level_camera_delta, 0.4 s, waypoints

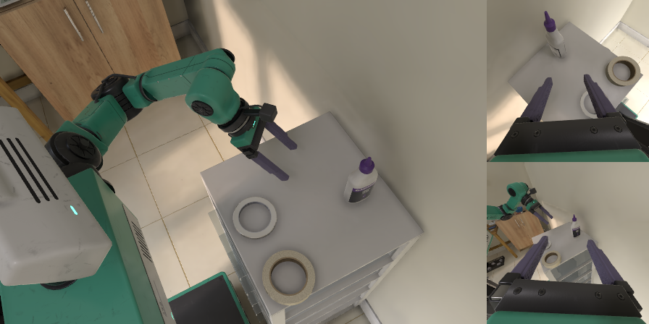R 142 596 18, 1 27 96, 97 25 -8, 80. L 19 714 407, 59 79 -16, -29 2 -96, 64. Camera 879, -9 87 49, 100 10 0

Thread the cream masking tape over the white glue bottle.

R500500499500500500500 L490546388502496514485
